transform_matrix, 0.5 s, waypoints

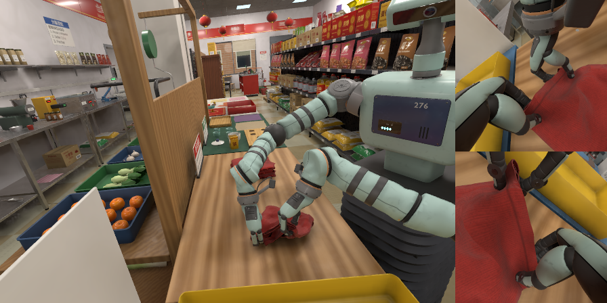R 566 -106 834, -23 -12 -97, 54 81 -23, 16, tips 12 23 105, 17 52 105, 4 52 104. L 510 -33 896, -10 -5 -99, -100 -1 10, 1, tips 11 -34 102, 14 -48 105, 3 -47 104. Base. Camera 842 330 1333, -39 -84 -37, -89 45 -10
right matrix: -0.811 0.538 -0.229 0.566 0.572 0.811 -0.123 -0.106 0.119 -0.230 -0.966 0.834; gripper: 0.016; thumb: 0.012 0.023 0.105; index: 0.017 0.052 0.105; middle: 0.004 0.052 0.104
left matrix: 0.016 -0.995 -0.097 0.510 -0.999 -0.012 -0.047 -0.033 0.046 0.098 -0.994 0.896; gripper: 0.001; thumb: 0.011 -0.034 0.102; index: 0.014 -0.048 0.105; middle: 0.003 -0.047 0.104
base: 0.000 0.000 0.000

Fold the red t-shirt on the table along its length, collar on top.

right matrix: -0.805 0.525 -0.276 0.564 0.575 0.805 -0.147 -0.111 0.145 -0.277 -0.950 0.830; gripper: 0.000; thumb: 0.012 0.035 0.104; index: 0.017 0.041 0.105; middle: 0.004 0.044 0.105
left matrix: 0.018 -0.994 -0.112 0.510 -0.998 -0.012 -0.054 -0.034 0.052 0.113 -0.992 0.895; gripper: 0.000; thumb: 0.016 -0.054 0.093; index: 0.016 -0.032 0.098; middle: 0.004 -0.042 0.101
